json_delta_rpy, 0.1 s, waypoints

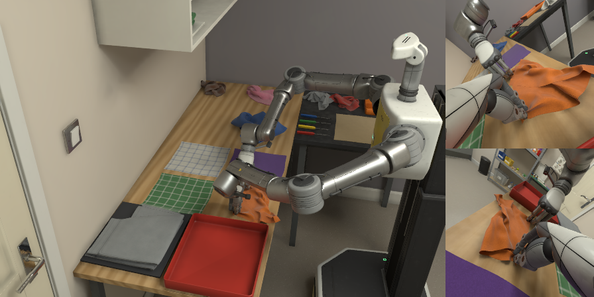R 631 -1 16, 0 0 -100, 14 99 0, 0, tips 19 50 133, 25 63 135, 6 59 135, -11 56 131. L 653 174 17, 0 -1 -100, 13 99 -1, 0, tips 17 -42 136, 25 -52 135, 5 -49 135, -11 -52 132. Base. Camera 493 1594 1195, 13 -84 -53, -99 -15 0

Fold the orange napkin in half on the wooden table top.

{"right": {"position": {"x": -0.2, "y": -0.4, "z": -2.1}, "rotation": {"roll": -0.2, "pitch": 0.4, "yaw": 0.0}, "thumb": {"thumb_x": 1.0, "thumb_y": 13.4, "thumb_z": -5.6}, "index": {"index_x": -1.4, "index_y": -7.7, "index_z": -2.5}, "middle": {"middle_x": -0.1, "middle_y": -3.5, "middle_z": -1.4}, "ring": {"ring_x": 0.0, "ring_y": 0.0, "ring_z": -0.1}}, "left": {"position": {"x": -1.0, "y": -0.7, "z": -6.6}, "rotation": {"roll": -0.5, "pitch": 0.3, "yaw": 0.0}, "thumb": {"thumb_x": 4.6, "thumb_y": -34.4, "thumb_z": -15.4}, "index": {"index_x": -4.5, "index_y": 16.7, "index_z": -7.2}, "middle": {"middle_x": 0.2, "middle_y": 6.9, "middle_z": -3.9}}, "base": {"forward": 0.1, "left": 0.3, "turn_left": 0.0}}
